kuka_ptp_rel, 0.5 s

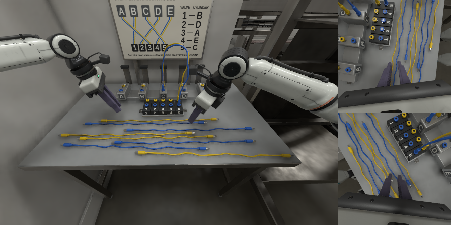R joints 84 38 -74 105 83 -87 13, 494 -103 94, 21 22 -95, 79 -61 3, 21. L joints 111 48 -109 86 113 -74 -39, 543 233 112, 11 -26 -96, -95 -30 -2, 21. Torso joints 308. Base. Head 0 43. Camera 153 0 442, 73 0 -68, 0 -100 0

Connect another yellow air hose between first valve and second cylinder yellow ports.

R: PTP_REL {A1 6.95, A2 -9.88, A3 -9.63, A4 -10.38, A5 6.15, A6 -14.32, A7 -18.24}
L: PTP_REL {A1 4.89, A2 -0.46, A3 -7.54, A4 9.59, A5 -10.82, A6 -10.36, A7 0.84}
